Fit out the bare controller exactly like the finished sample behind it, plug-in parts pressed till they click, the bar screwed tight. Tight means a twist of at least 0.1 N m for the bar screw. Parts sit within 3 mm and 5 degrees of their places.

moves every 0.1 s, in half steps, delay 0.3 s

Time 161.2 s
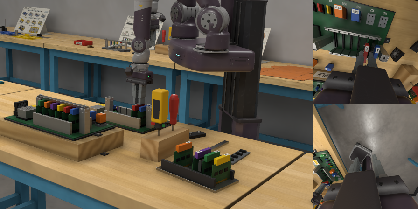C514 R494573843500600499559500581040e518464803 L488612708500600500582500442016e499488705

L516414432500462498500
L518428422498456498500
L522442416498454498500
L524452412498452498500
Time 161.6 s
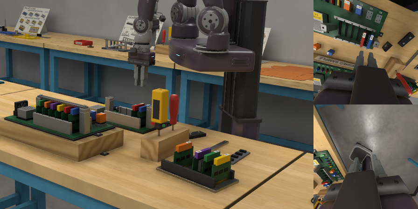C514 R495573843500600499559500581040e518464803 L490592700500600501590501456016e510470696

L526460410498448498500
L528466408498446498500
L530472406498446498500
L532478406496446498500
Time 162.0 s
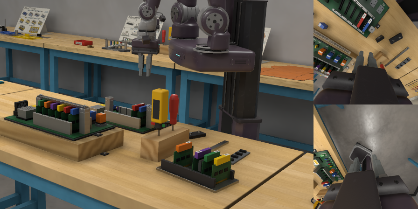C514 R495573843500600499559501581040e518464803 L495580682500600501599500489016e523460685

L532484408496446498500
L534488408498446498500
L536492408498446498500
L538494408496446498500
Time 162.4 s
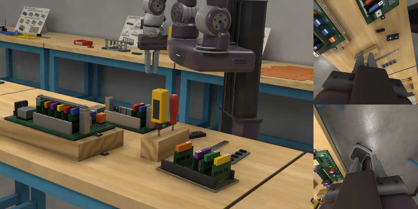C514 R495573843500600499559501581040e518464803 L501574663500600501596500529016e532457677

L540496408496444498500
L542500410496444498500
L544504410498444498500
L544506412498446498500
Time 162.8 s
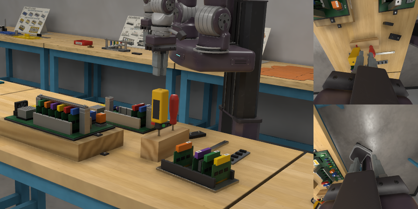C514 R495573843500600499559501581040e518464803 L508573646499600501580500560016e536456670

L546508412498446498500
L548510414496446498500
L548514416496446498500
L550516416498446498500
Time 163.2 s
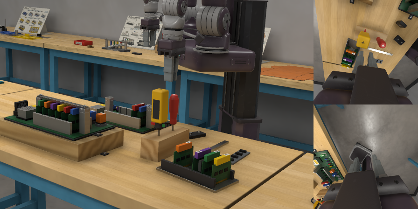C514 R495573843500600499559501581040e518464803 L517573627499600501549499587016e538458660

L552520416498446498500
L552524418498446498500
L554526420498446500500
L554530420498446500500
